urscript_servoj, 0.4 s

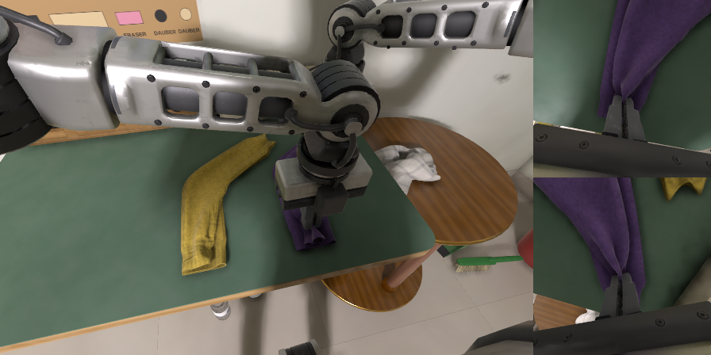R joints 102 44 -113 84 -79 77 -85, 510 -264 804, 0 0 -100, 85 53 0, 4. L joints 96 -12 -99 87 -83 80 -83, 312 -145 804, 0 0 -100, -3 -100 0, 4. Torso joints 278. Base. Head -15 48. Camera 116 -20 1150, 65 -17 -74, -26 -97 0
servoj([1.7876, 0.7687, -1.9708, 1.4598, -1.3843, 1.3470, -1.4915]) # right
rq_move(246) # right
servoj([1.6816, -0.2176, -1.7287, 1.5212, -1.4478, 1.3960, -1.4563]) # left
rq_move(246) # left
set_torso([0.278])
set_base([0.000, 0.000, 0.0000])
set_head([-0.2605, 0.8394])

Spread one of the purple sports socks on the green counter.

servoj([1.7720, 0.7718, -1.9693, 1.4564, -1.3876, 1.3305, -1.5055]) # right
rq_move(241) # right
servoj([1.6750, -0.2192, -1.7422, 1.5274, -1.4638, 1.3818, -1.4382]) # left
rq_move(242) # left
set_base([0.000, 0.000, -0.0003])
